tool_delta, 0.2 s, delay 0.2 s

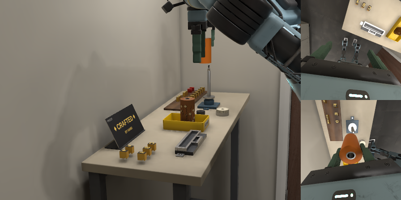R 240 145 1704, 0 100 0, 99 0 -14, 56. L 130 119 1032, 0 100 0, 22 0 97, 110. Base. Camera 443, -1 23 97, 100 4 0

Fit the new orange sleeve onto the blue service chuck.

R499500498500500500489 L499499500500500500500 B504484486
